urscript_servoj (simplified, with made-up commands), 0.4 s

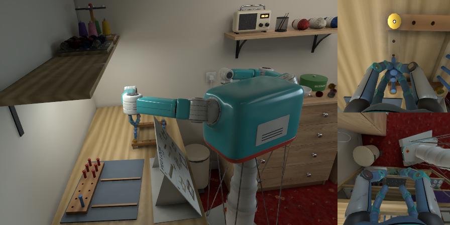R joints 73 46 -59 119 -92 99 147, 367 -136 147, -2 1 -100, -50 87 2, 40, tips 0 -27 123, 27 0 123, 0 26 123, -26 0 123. L joints 74 63 -75 69 -85 80 -46, 553 414 91, 0 -1 -100, 40 -92 1, 7, tips 0 10 122, 10 0 122, 0 -10 122, -10 0 123. Torso joints 423. Base. Camera -718 775 792, 81 -38 -44, -45 -89 -5
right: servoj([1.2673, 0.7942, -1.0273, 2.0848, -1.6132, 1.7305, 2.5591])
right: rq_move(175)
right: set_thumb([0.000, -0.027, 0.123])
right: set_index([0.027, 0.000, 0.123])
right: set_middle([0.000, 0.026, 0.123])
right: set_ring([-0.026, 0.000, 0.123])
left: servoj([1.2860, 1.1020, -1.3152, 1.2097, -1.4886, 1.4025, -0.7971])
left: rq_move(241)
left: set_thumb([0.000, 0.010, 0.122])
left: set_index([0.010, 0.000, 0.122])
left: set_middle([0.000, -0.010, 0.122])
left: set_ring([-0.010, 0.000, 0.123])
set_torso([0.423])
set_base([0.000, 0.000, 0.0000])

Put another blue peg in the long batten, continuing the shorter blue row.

right: set_ring([-0.027, 0.000, 0.123])
left: servoj([1.2743, 1.0880, -1.3171, 1.1917, -1.4920, 1.3903, -0.8051])
left: rq_move(255)
left: set_thumb([0.000, -0.004, 0.114])
left: set_index([-0.014, 0.001, 0.105])
left: set_middle([-0.001, 0.008, 0.111])
left: set_ring([0.014, 0.001, 0.106])
set_base([0.000, 0.000, 0.0006])
